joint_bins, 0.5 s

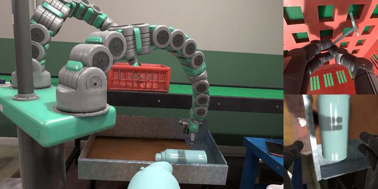R joints 3 26 9 17 34 11 -93, 737 -266 559, 22 30 -93, 68 64 37, 98, tips 0 -58 145, 12 57 146, -12 57 146. L joints -28 10 29 24 -80 11 -86, 723 130 849, 46 -10 -88, 64 73 25, 0, tips 0 5 145, 12 -6 146, -12 -1 144. Camera -316 -799 1061, 73 65 -21, 67 -74 6

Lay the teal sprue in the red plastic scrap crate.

128 128 128 128 128 128 128 198 128 128 128 128 128 128 128 128 128 131 130 127 129 125 126 130 0 128 128 128 128 128 128 128 128 128
